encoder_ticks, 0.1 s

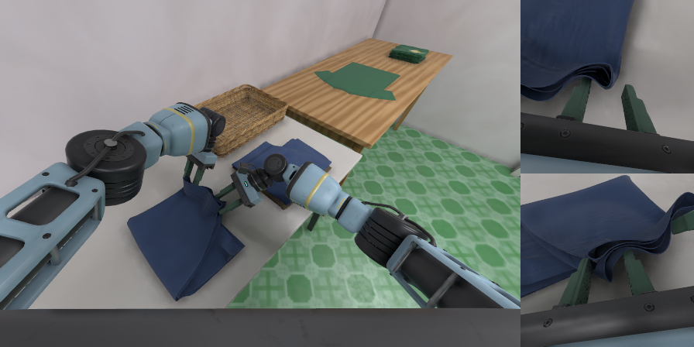R joints 78 6 -64 60 111 -66 85, 488 122 44, -33 84 -43, 88 44 19, 40. L joints 110 4 -119 31 102 -105 -16, 576 234 52, -45 41 -80, 67 75 1, 40. Torso joints 402. Base. Head 0 50. Camera 192 0 543, 64 0 -77, 0 -100 0
2935,2116,1319,2735,3307,1301,3020,40,3297,2089,692,2398,3204,858,1865,40,402,0,0,2048,2047,2616

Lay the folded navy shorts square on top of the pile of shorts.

2964,2140,1304,2771,3282,1291,3056,40,3337,2143,716,2514,3211,896,1924,40,402,0,0,2048,2047,2616
